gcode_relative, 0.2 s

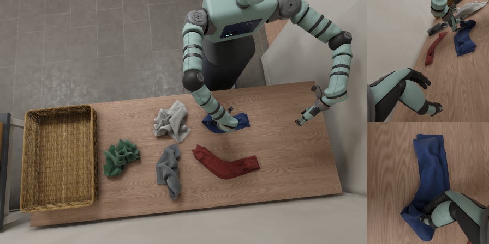R 500 -202 38, -63 -46 -63, 51 38 -77, 0, tips 13 33 104, 17 44 105, 4 43 104. L 609 227 150, 0 -1 -100, -64 77 0, 46, tips 13 -10 105, 18 -69 106, 3 -69 106. Base. Camera 700 -414 1186, -19 3 -98, 22 98 -1

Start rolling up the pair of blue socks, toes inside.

T1 G91 G1 X1.0 Y0.6 Z-2.6 A-0.7 B0.9 C0.4 S0.0
T2 G91 G1 X0.3 Y0.3 Z-0.2 A0.0 B0.0 C0.0 S45.8
